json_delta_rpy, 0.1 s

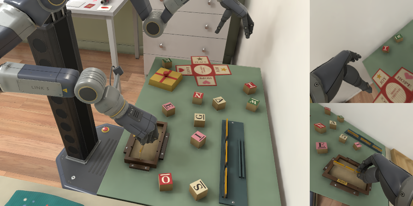R 388 -304 54, -1 16 -99, 100 8 0, 0, tips 15 40 125, 24 53 126, 6 54 126, -10 43 56, -22 42 52. L 563 219 172, 0 0 -100, -100 0 0, 96, tips 15 12 123, 21 -106 124, 4 -106 125, -13 -107 122, -28 -104 102. Base. Camera 589 -789 626, -25 72 -65, 95 32 -1

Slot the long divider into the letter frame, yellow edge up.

{}
